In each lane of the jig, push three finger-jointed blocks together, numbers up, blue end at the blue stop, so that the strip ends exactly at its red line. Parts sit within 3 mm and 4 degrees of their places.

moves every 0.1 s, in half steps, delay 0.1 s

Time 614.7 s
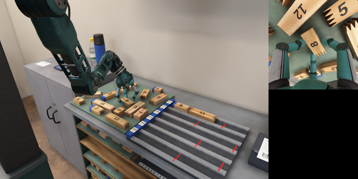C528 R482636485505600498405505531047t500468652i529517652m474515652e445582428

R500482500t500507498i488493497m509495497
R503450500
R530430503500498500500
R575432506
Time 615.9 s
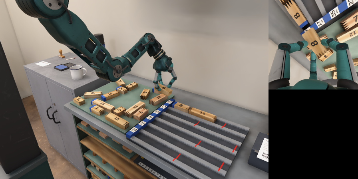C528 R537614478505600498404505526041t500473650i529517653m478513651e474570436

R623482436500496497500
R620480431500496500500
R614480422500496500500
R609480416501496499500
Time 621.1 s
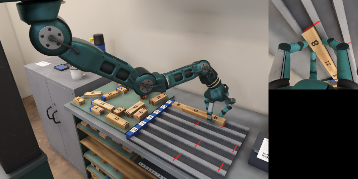C528 R583635439506600498402506520039t500474650i531518653m481511649e501579420

R500500500500500500500
hold
R499500501
hold
R500500500500500500500
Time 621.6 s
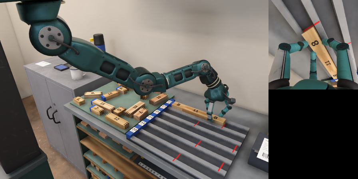C528 R583635439506600498402506520039t500474650i531518653m480511650e501579420

hold
hold
hold
Rm502499499
Rt500497501i491495497m498501501
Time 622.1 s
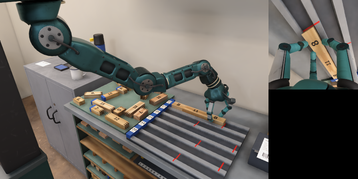C528 R583635439506600499402506520040t500474650i531518653m480511650e501579420

Rt500492502i497498499m492505502
Rt500489503i501501500m488507503
Rt500490502m488507503
Ri502501499m492505501
Rt500498500m497502500
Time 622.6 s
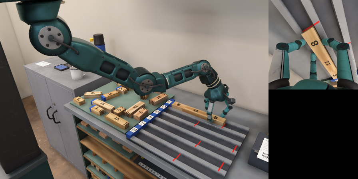C528 R583635439506600498402506520057t500463653i532518653m469518653e501579420

hold
R499494501
R493472507501498501500m501500500
R483452519501496501500i500500501
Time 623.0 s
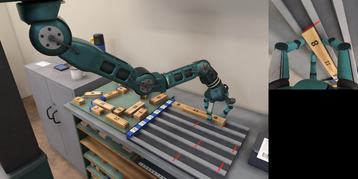C528 R583634440506600499402506520059t500462653i533519652m467519652e501579421

R463448550499494501500
R442458582499494501500
R425474600499494501500
R417488600500494503500
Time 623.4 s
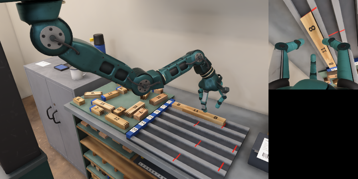C528 R574624452506600499401506516059t500462653i533519653m467519652e495582427

R411498598500492503500
R408498592500492503500
R404500585500492503500
R401498583500494503500
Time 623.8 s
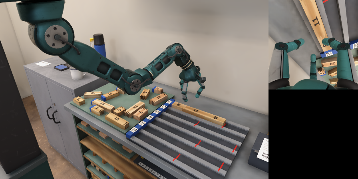C528 R556623472504600499401504511059t500462653i533519653m467519652e485586436

R395500577500492503500
R390500573500492503500
R387500565500492503500
R385498561500492503500
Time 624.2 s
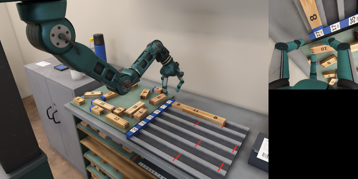C528 R533623488503600499400503506059t500462653i533519653m467519652e473590442

R382500552500492503500
R379500547500492503500
R376500538500492503500
R374498534500492503500
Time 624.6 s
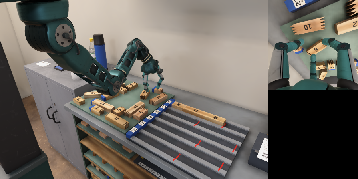C528 R509623498502600500400502500059t500462653i533519653m467519652e460594445

R374500526500492503500
R372500519500490503500
R373500509500490503500
R377502504500492503500
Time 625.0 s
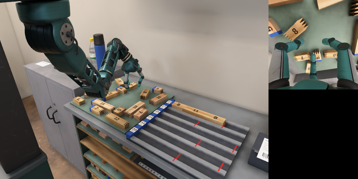C528 R482623503501600500400501493059t500462653i533519653m467519652e448597445

R391508498500494503500
R408516494500494503500
R436526493
R460530496500496503500
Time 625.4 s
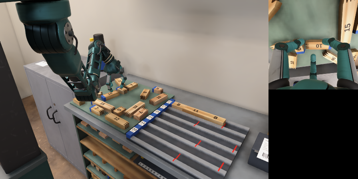C528 R460625503500600500401500489059t500462653i533519653m467519652e439599442

R483520498
R496508499
hold
hold
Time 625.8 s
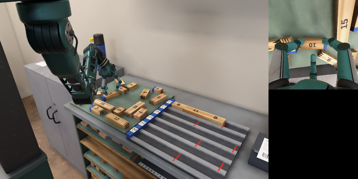C528 R457629502499600500401499488059t500462653i533519653m467519652e438600440

hold
hold
R500500500e500492497
Re500486494
Re500482492
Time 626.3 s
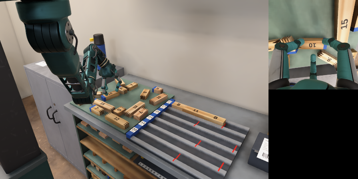C528 R457629502499600500401499488059t500462653i533519653m467519652e438599440

R500502500e500480492
Re498474490
Re499470489
Re499468489
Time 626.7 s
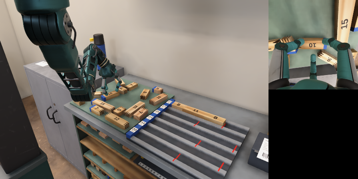C528 R457629502499600500401499488059t500462653i533519653m467519652e438594438

Re499466489
Re499464489
Re499462489
Re498462490
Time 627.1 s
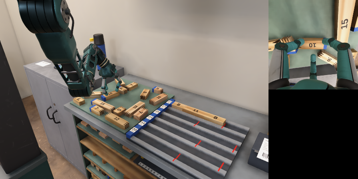C528 R457629502499600500401499488059t500462653i533519653m467519652e438586436

Re500462492
Re498462493
Re500460494
Re498460496
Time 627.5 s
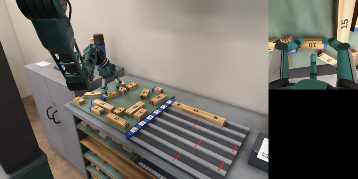C528 R457629502499600500401499488059t500462653i533519653m467519652e438578434

Re500464497
Re499472499
Re500478500
R500498500
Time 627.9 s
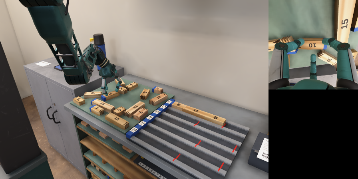C528 R457629502499600500401499488059t500462653i533519653m467519652e438572434

Re500488500
hold
hold
hold
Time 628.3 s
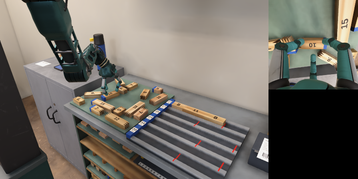C528 R457629502499600500401499488059t500462653i533519653m467519652e438570434

hold
R506502500499500499500t500499500i501500500m499501500
R509506502
R507512501
R503520500t500499500
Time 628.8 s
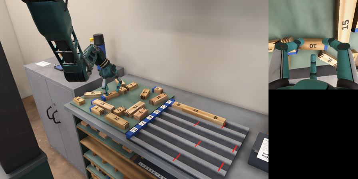C528 R458630502500600500401500487060t500462653i533519653m467519652e438570434

R500524500
R500522500
R500516500
R500510500
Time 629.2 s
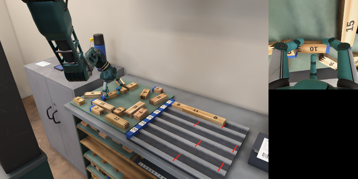C528 R458635502500600500401500487061t500461653i533519653m466519652e438570435

R500504500
hold
R500500500
hold
Rt500503500i497498500m502499500
Rt500509500i492495500m507496500
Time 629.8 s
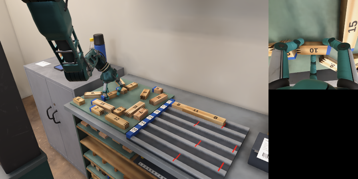C528 R458636502500600500401500488060t500461653i533519653m467519653e438570435

Rt500502499i497499499m502499499
Rt500505499i493496498m507496499
Rt500504500i496498500m501500500
Rt500504500m499500500
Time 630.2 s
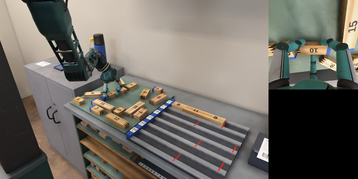C528 R458636502500600500401500488049t500467652i527516652m470517652e438570435

Rt500504500i502501500
Rt500501499i498499499m503498499
Rt500504499i494496498m509495498
Rt500507497i489494496m513493496
R500496500t500508497i489494496
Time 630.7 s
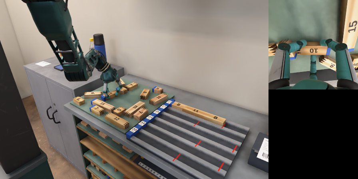C528 R458636502500600500401500488045t500470652i525514652m470517652e438570435

R500470500t500507498m512493496
R507444495500504500500
R540440477500516500500t500504499
R579454455500530500500
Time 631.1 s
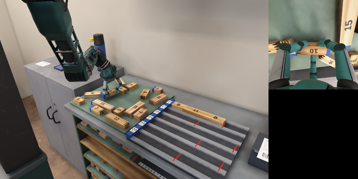C528 R459628502500600500401500490041t500474651i522513651m470517652e439571433

R602474436500540500500
R605488426499542499500
R599496417499544499500
R593498412499546499500
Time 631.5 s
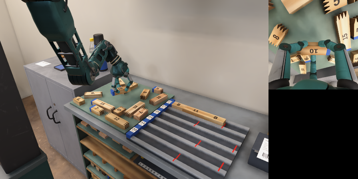C528 R479623488500600500402500518041t500474651i522513651m470517652e446573427

R587500404500546500500
R582500401500546500500
R573500393499548499500
R566498389499548499500
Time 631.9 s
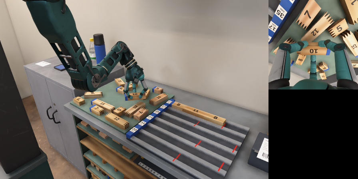C528 R497623468500600501413499549041t500474651i522513651m470517652e451575419

R557500384499550499500
R548500382499550499500
R537500379499550499500
R525502380499550499500
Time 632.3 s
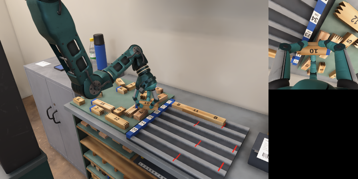C528 R509623444500600501436500577041t500474651i522513651m470517652e451577410

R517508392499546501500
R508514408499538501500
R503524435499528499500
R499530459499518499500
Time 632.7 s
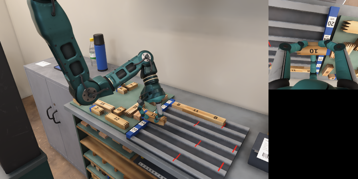C528 R512625422499600501462499593041t500474651i522513651m470517652e449578404

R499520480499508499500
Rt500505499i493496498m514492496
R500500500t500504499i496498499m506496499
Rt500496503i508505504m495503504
